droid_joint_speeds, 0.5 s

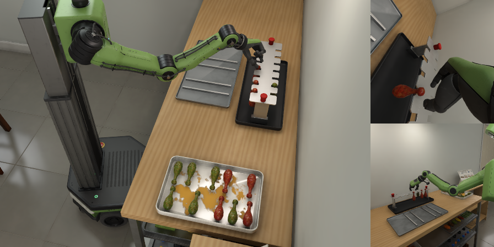R joints 54 -11 68 -71 -59, 759 -53 168, 49 -35 -80, 61 80 2, 18, tips 15 24 124, 15 70 125, 7 43 74, -10 40 66. Torso joints 699. Base. Camera 351 -1310 1200, 4 67 -74, 100 -8 -1

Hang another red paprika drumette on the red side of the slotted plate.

[0.12, 0.36, -0.03, -0.13, 0.36, 0.92, 0.001, -0.001, -0.001, 0.000, 0.000, -0.001, 0.000, 0.000, 0.000, 0.000, 0.001, 0.001, 0.000, 0.000, 0.000, 0.000]
